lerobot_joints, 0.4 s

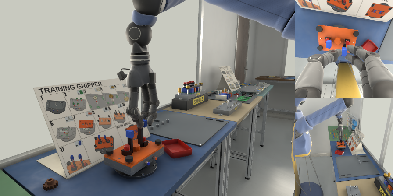R joints 119 3 -108 113 -67 21 -74, 567 157 152, 0 -6 -100, 6 -100 6, 9, tips 0 -16 176, 15 16 178, -15 14 178. Torso joints 664. Base. Camera 185 646 342, 59 -79 -19, -80 -60 -1
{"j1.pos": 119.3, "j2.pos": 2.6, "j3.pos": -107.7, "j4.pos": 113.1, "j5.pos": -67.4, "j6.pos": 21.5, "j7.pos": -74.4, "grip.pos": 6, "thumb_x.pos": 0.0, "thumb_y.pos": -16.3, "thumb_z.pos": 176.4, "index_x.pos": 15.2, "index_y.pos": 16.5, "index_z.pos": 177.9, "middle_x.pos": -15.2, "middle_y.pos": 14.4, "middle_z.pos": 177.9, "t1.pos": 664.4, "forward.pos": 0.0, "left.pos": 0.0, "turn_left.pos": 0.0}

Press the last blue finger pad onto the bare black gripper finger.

{"j1.pos": 118.6, "j2.pos": 3.0, "j3.pos": -108.6, "j4.pos": 111.2, "j5.pos": -67.1, "j6.pos": 21.9, "j7.pos": -77.3, "grip.pos": 0, "thumb_x.pos": 0.0, "thumb_y.pos": -9.3, "thumb_z.pos": 173.9, "index_x.pos": 15.2, "index_y.pos": 10.6, "index_z.pos": 176.0, "middle_x.pos": -15.2, "middle_y.pos": 8.4, "middle_z.pos": 175.8, "t1.pos": 664.4, "forward.pos": 0.0, "left.pos": 0.0, "turn_left.pos": 0.0}
